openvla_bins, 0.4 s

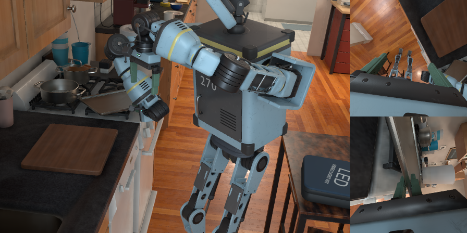R -179 -44 1975, -53 -10 84, -11 -98 -18, 14. L -104 -106 1456, -6 90 43, -62 -37 69, 110. Camera 876, 6 -90 -43

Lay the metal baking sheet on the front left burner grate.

127 141 133 128 130 127 67 128 128 128 128 128 128 255
